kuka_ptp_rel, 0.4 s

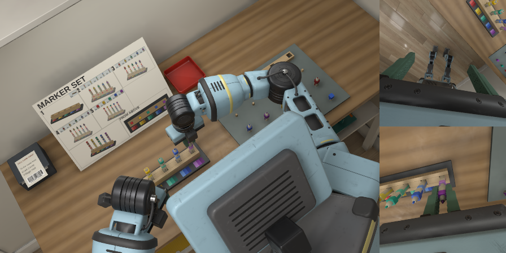R joints 114 49 -83 96 88 -94 76, 540 -283 125, 1 0 -100, -50 -87 0, 15. L joints 153 18 -81 86 -57 110 -103, 423 54 423, 0 0 -100, 0 -100 0, 110. Torso joints 391. Base. Camera 92 228 1481, 30 -36 -88, -89 -43 -13

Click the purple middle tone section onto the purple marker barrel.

R: PTP_REL {A1 -1.73, A2 -0.06, A3 -0.41, A4 -0.16, A5 -1.31, A6 1.60, A7 -0.14}
R: GRIP(0.0)
